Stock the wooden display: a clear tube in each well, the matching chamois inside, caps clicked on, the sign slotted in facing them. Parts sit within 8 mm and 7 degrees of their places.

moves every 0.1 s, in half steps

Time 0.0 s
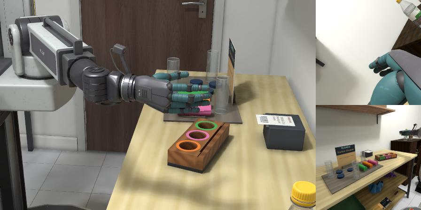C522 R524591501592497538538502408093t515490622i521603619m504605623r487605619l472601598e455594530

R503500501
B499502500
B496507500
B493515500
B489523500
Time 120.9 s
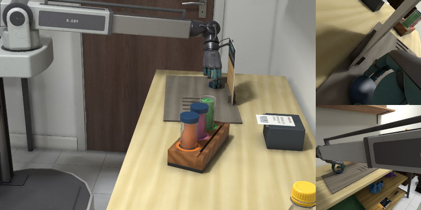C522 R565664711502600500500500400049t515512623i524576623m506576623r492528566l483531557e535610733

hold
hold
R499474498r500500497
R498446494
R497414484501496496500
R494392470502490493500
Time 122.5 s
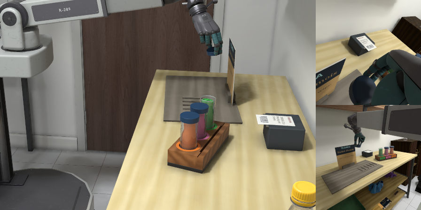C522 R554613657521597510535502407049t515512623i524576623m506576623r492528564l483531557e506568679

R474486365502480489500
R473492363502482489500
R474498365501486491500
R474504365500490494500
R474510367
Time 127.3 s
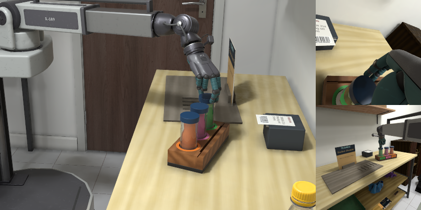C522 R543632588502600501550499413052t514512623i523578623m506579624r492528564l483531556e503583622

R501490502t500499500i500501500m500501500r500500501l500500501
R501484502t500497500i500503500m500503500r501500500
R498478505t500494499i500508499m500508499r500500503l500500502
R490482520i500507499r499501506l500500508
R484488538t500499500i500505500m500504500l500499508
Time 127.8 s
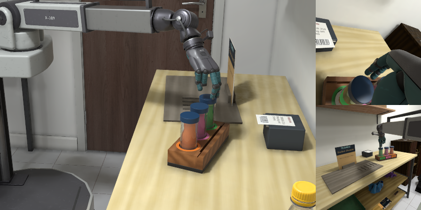C522 R542628590502600501550499413064t515507622i523585622m506586623r492528568l483531559e502579623

R482500540t500502500l500501508
R484510533r500501503
R492520520i500499500r500501503l500502505
R498524507r500501503
R501526502r500501503
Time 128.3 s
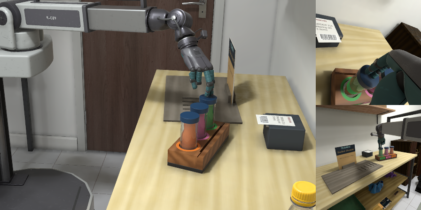C522 R539630597502600500550499413063t514509622i523586623m506587623r492530575l482532568e498581630

R502532499m500499500r500501502l500501502
R504532499l500501502
Rm500499501r500500501
Rm500499502l500500501
R502528499i501501500m500499503
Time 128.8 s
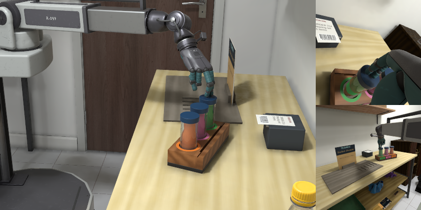C522 R539631597504600497550495414063t514509622i523586623m506587621r492531578l482533570e498583631

R502524499t501501500i501498500m500498502
R502506499t501505500i501494500m500495502
R503482501t500508500i500491500m500492501
R504442505506496504500t500510500i500489500m500488501
R507402514499492504500t500509500i500495500m500489500
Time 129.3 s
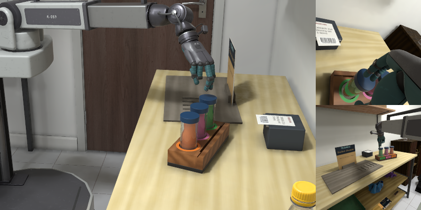C522 R539622597502600499552498414044t515517622i524576623m506577623r492531578l482532570e498577631

R514388535490482508500i500495500m500496500
R524392557485472512500t500504500i500496500m500496500
R532406580481466513500t500494500i500499500m500499500
R540424596481464511500t500502499i499495499m500493499r500500498l501500499
R545442609479464512500t500501500i500499500m500498500r499500500l501500501
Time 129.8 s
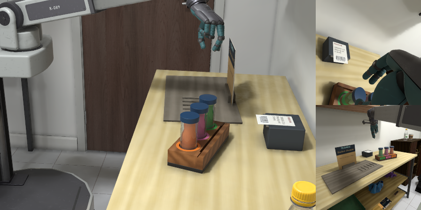C522 R547597616495598482573492432035t515520622i523570623m506570622r492531578l482532570e503556646

R547456615479464512500
R548472619479464514500t500500501i500502500l500500501
R549484621481464513500t500507499i500497500m500497500r500500498l500500499
R549494623481464511500t500501500i500500501m500501500r500500499l501500500
R549502621481464511500t500504499i500499500m500499500l501500500
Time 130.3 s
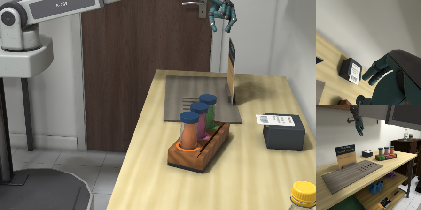C522 R559591648493592461592491462030t515525622i524570624m506570623r491531578l482532570e511552675

R549510623481464511500t500499500i500501500m500502500l501500501
R549518621481464511500
R547528617481466511500i500501500
R547536609482470510500
R540542590488478508500
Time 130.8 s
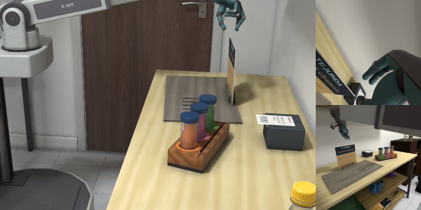C522 R572597678498583444600497492031t515524622i524571623m506571623r491531578l482532570e519558702

R530546568493486505500
R518542538496492501500
R508534516
R503520501
hold
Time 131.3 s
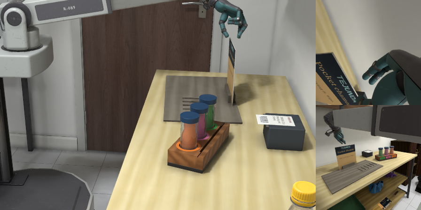C522 R575606686500581441600498497032t515524622i524571623m506571623r491531578l482532570e522567710

R501500497
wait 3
R499500496
hold
R501500496
hold
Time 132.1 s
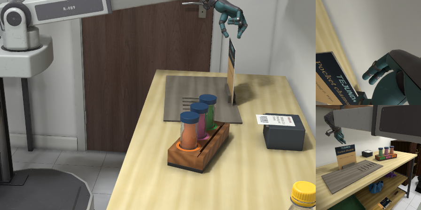C522 R575606685500581442600498497032t515524622i524571623m506571623r491531578l482532570e522566710

hold
hold
R501516496t500503500i500495500m500497500
R499534492503500501500t500504500i500494500m500496500
R500546487i500493499m500496500
R502548487t500503500i500493499m500496500
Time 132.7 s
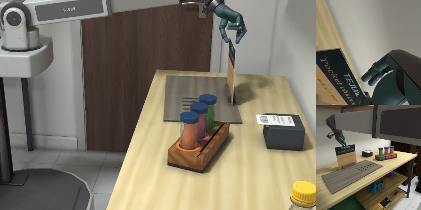C522 R575612684499582442600499497024t515528622i524565623m506567623r491531578l482532570e522571708

R502542489t500503500m500496500
R499532492t500503500m500496500
R501516496t500503500m500496500
R501506497t500504500i500499500m500496500
Rm500496500
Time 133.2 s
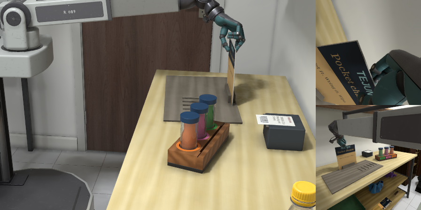C522 R575619682499582442600499497014t516532622i524560622m506561623r491531578l482532570e523577707

Rt499504500i500499500m500496500
R500500500t499504500i500497499m500496500
Rt500504500i500496499m500496500
Rt500504500m500496500
Rt500504500i500502500m500496500
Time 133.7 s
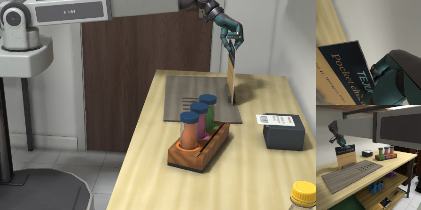C522 R575619682499582442600499497003t515537622i524556621m506555623r491531578l482532570e522577707

Rt500504500m500496500
Rt500499500m501500500
Ri500502501
hold
hold
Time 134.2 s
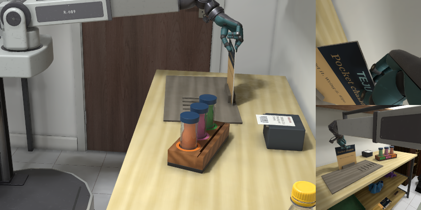C522 R575619682499582442600499497005t515537622i524560622m507555623r491531578l482532570e522577707

Ri500498500m499500500
Ri500496499
Ri500495499
Ri500496499
Ri500497499
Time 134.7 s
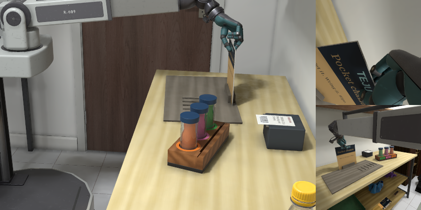C522 R575619682499582442600499497002t515537622i524554621m506555623r491531578l482532570e522577707

Rt500501500i499500500m500499500
Rt502515494i498494498m500492496r500499497l501500499
Rt504527486i497488495m499486492r501499496l501499497
Rt505533480i497483493m498482489l502499496
R499496498t505532481r500499496l502499496
R499480498t505531482r500499496l502500496
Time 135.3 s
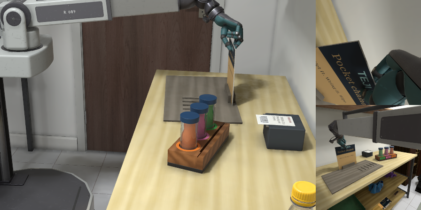C522 R575618682499582442600499497000t514540621i519552620m507552622r492530574l483531565e522577707

R499460498r500499496l501499496
R501444496t506532481r500499496l501499496
R504434488r500499496l501499496
R517428464500502500500r500499496
R529426437498504501500r500499496
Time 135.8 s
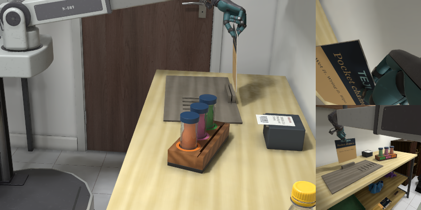C522 R577602677499582442600499497000t514540621i518552620m507552622r492528569l484529559e524565704

R533434408498506501500t505532481r500499496l500501499
R531448389498508501500
R516462378498510501500
R500476375498510501500i501484493r500500497l500501499
R479486374498512501500
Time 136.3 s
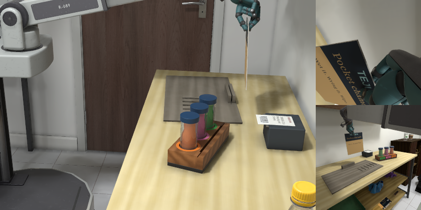C522 R581591647493581442599500488000t515540621i521552620m507552622r492528566l483531557e532553681

R463492375498514501500
R448496383498514501500i498487494r500501498
R441498387498514501500i497488495
R440490390496514501500
R444480390496516501500t503532481i495491497m498482490
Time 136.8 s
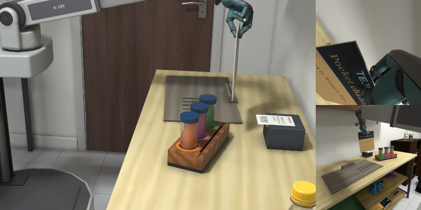C522 R567589616485580442597500476000t516541621i524553621m507552622r492529564l483531557e524552657

R457486384496516501500i496488495r499500498
R470500377497516503500
R471516375499516503500
R466524378498514501500
R458532386496512501500
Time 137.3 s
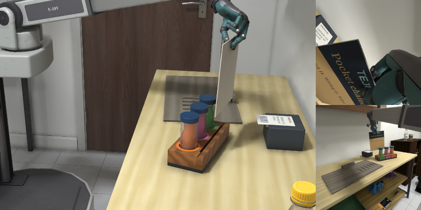C522 R557592584476579444593501463000t515541621i525552621m505552623r492528564l483531556e520553632

R453538398496508501500
R453546419498506501500
R459546442
R472540468
R484532484
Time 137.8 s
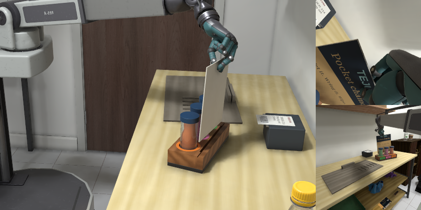C522 R546603567474578444591501459000t515540621i525552621m505552623r492528564l483531556e512563616

R495518498
hold
hold
hold
Ri495487494m499483489
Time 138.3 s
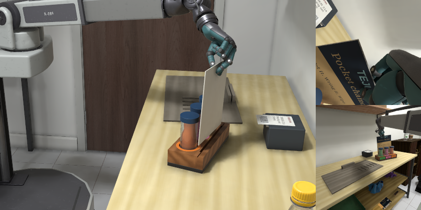C522 R546605567474578444591501459000t515540621i525552621m505552623r492528564l483531556e511566616

hold
R501498504
Rt503531482i496485494
hold
hold
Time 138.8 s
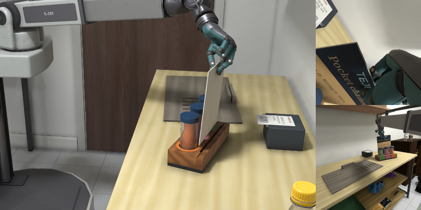C522 R546604567474578444591501459000t515540621i526551620m507553622r492528564l483531556e511565616

Rt504532481i495489495
hold
R502500499499502498500
R502500499497504497500
R502500499495508498500
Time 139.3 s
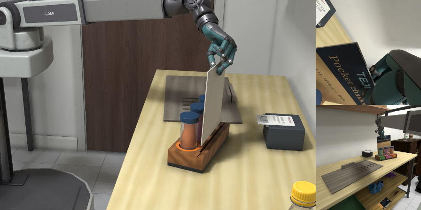C522 R546604567474578443590499457000t515540621i525552620m507553622r492528564l483531556e511566616

R502500499494508496500
R502500499496508495500
R502500499497506497500
hold
hold
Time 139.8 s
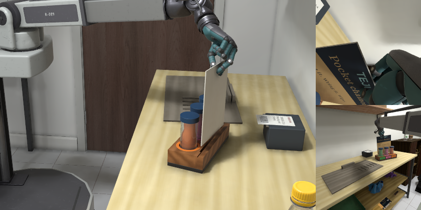C522 R546605567473577442588496453000t515540621i525552620m507553622r492528564l483531556e512568618

Ri495487495
hold
R500500500
R498504501501498502500
R499508503503496501500
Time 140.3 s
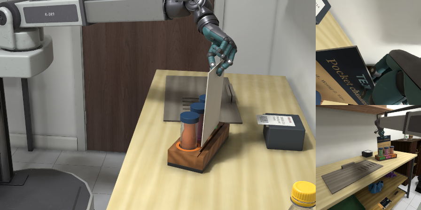C522 R546605567473577442589497454000t515540621i527550620m507553623r492528564l483531556e512568618

R501510502
R503510501501500502500
R503508503t505532480
R505508507500500500500
R503508508
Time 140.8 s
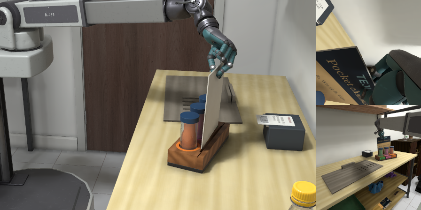C522 R546607567473577442589497454000t515539621i526549620m507553622r492528564l483531556e512569618

R500500500
hold
Rt507533480
hold
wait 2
R500488500
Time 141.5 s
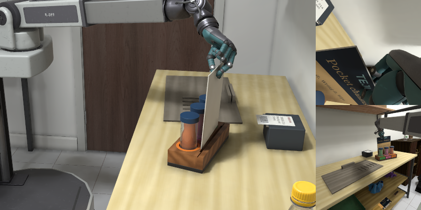C522 R546607567473577443589497454000t515539621i526549620m507552622r492528564l483531556e512569618

R500480500i494488494
R500484500
hold
Rt506531481m498486491
hold
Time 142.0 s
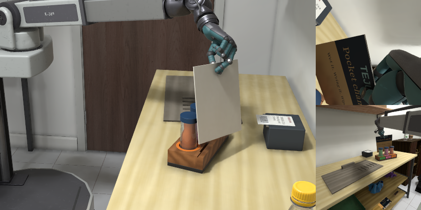C522 R546604567473577443589497454000t516541620i517554620m506550621r492528564l483531556e512567618

hold
R503498501501496502500
R503498501503494503500t504531482i502483493m498488493
R500498500504490505500
R500500500506486506500
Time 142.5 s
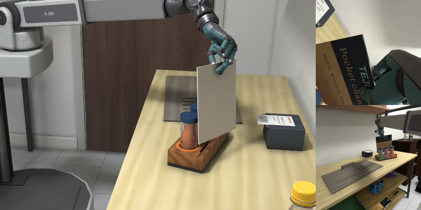C522 R546604567474578443591500458000t517541620i523554621m507551622r492528564l483531556e511566617

R500500500507482508500t502530482m497485491
R500500500507482508500
R500498500507482508500
R500498500509484507500
R500498500510484509500
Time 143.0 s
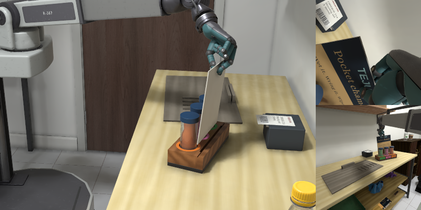C522 R546604567477580444596509473000t517541620i524553621m507552622r492528564l483531556e509563612

R500498500508482510500
R500498500507482508500
R500498500506484506500
R500500500506488504500
R501500502504494505500
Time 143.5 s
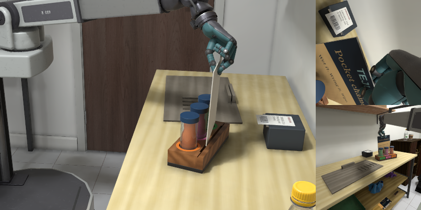C522 R546604567480582446598517488000t517541621i524554621m507551622r492528564l483531556e508560607

R501500502
R501500502501498502500
hold
hold
Rt501531482m498486492
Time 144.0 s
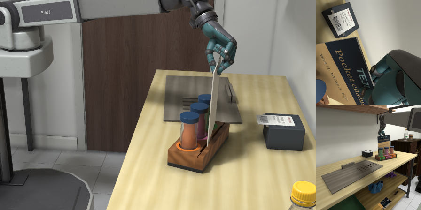C522 R546604567479582446598518490000t517540621i524554621m506551622r492528564l483531556e508560607

hold
hold
R500498500499504498500
R500498500499506496500t500527485i496486494m498489493
R503500501498510494500t499525487i497488495m499490494
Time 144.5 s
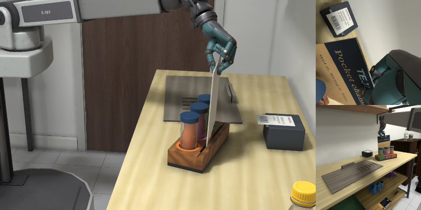C522 R546604567479582446598517487000t517540621i523553621m507551622r492528564l483531556e508560607

R503500501497514492500t499523488m498492495
R501500502496516489500t498521490i498489496m497492496
R500500500496516489500t498520490i497490496
R500498500494516489500t498519491i497491497
R500498500495516491500
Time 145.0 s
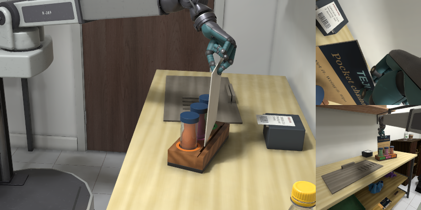C522 R546604567479582447596507473000t515540621i523553621m507553622r492528564l483531556e508563611

R501498502497512492500t499518492
R503500501498508494500i499492497m499491496
hold
hold
R500498500
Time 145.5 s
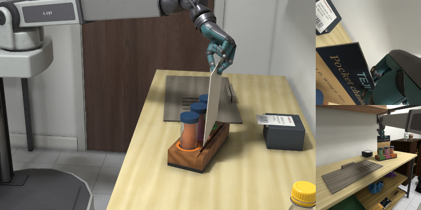C522 R546604567479582447594503467000t515539621i523552620m507553623r492528564l483531556e508564613

Ri498494498
hold
hold
R501500502498502501500
R501500502496504499500
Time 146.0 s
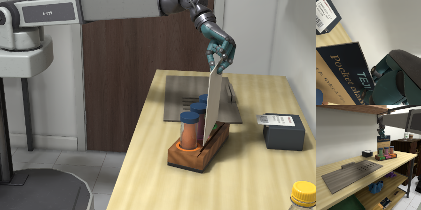C522 R546604567479582446594503467000t515539621i522552620m507553623r492528564l483531556e508564613

R503502501494508500500
R502502499492512501500
R504502501491512499500
R503502501491512499500
R502502499494510500500t500518492m498491495
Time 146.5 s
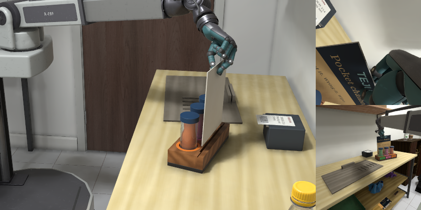C522 R546605567474578443591499458000t515539621i522552620m507553623r492528564l483531556e511566616

R502500499496506499500
hold
R501500502
hold
hold
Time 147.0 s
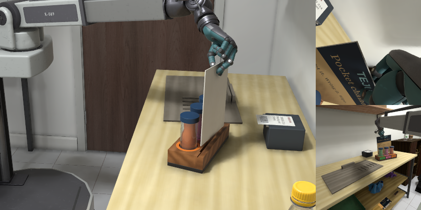C522 R547605567473577442589498455000t515539621i522552620m505552622r492528564l483531556e512567617

R499498498502500499500
R498498494506500498500
R494498489512498498500
R493498486514496497500
R493498486515498495500
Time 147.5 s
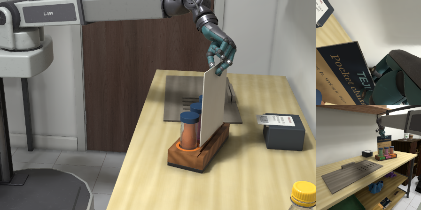C522 R545605565475581448590500457000t515539621i522552620m505552622r492528564l483531556e510565613

R495498487515498495500
R496498489511498496500
R497498491508498497500
hold
hold
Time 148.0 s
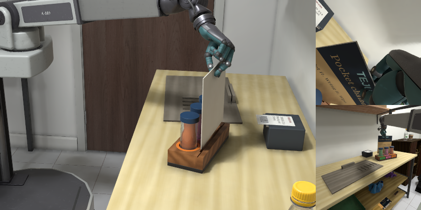C522 R544605562478587455591501458000t515539621i522552620m505552622r492528564l483531556e508563607

hold
R501500502
R501504504
R501508504
R501508504
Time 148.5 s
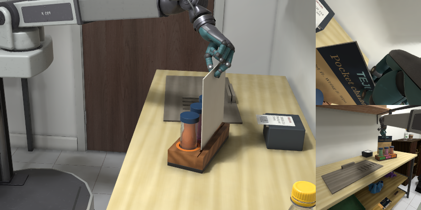C522 R545606563478586455591501458000t515539621i522552620m505552622r492528564l483531556e508563607

R500508500
R499508496
R497508492
R497508492
R498508494
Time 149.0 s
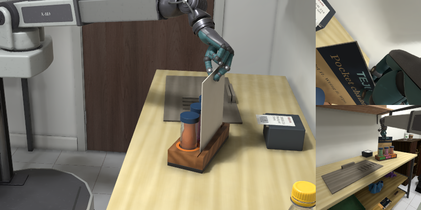C522 R544608562478587455591501458000t515539621i522552620m505552622r492528564l483531556e507565606

R499508498
R501510502
R501510504499500503500
R502510506
R505510507498500501500
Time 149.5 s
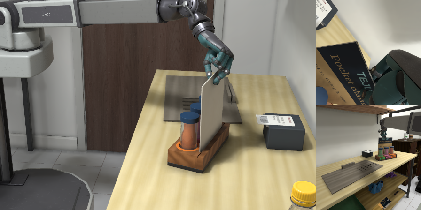C522 R544611562477586454591502458000t515539621i522552620m505552622r492528564l483531556e508568607

R505510507496500501500
R503508508496500501500
R503508508496500501500
R503510508
R505510507498500501500
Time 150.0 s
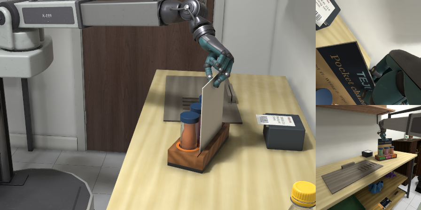C522 R545613564477585452591501458000t515539621i522552620m505552622r492528564l483531556e508571609

R505510507496500501500
R503510508
R502510506498500501500
R502508506497500503500
R502508506
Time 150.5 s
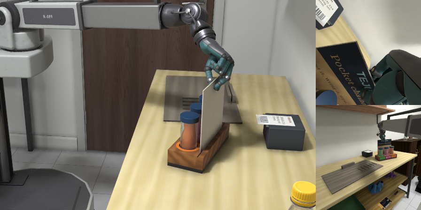C522 R545616565475583450591501458000t515539621i522552620m505552622r492528564l483531556e509574612

R501510504
R503512501
R503512501
R501508502
R500500500
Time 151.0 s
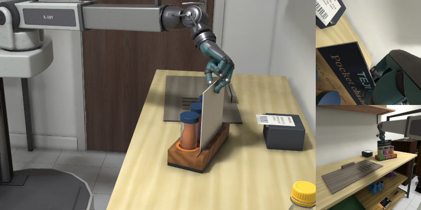C522 R545618565475583449591501458000t514539621i522552620m505552622r492528564l483531556e510576612

hold
R502500499
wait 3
R499496503t499515494i500495499m500494497
R497492503t500506498i500498499m500498499r500500499
R497476503t500499500i499500500m500501500r500500499l499500500
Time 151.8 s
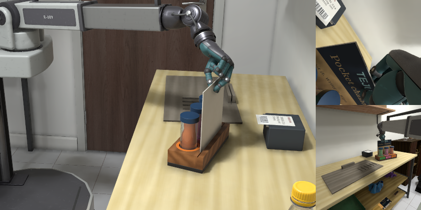C522 R545617566475583449591502458000t514539622i523552620m505553622r492528564l483531556e509575612

R496458501i499501500r499500500l499500500
R489440506r499500500l501500500
R477430512t500500499i500501500m500501499r500500501l501500500
R462438520t500498500i500502501m500503500r501500500
R455456522t500494500i500508502m500508500r500500503l500500504
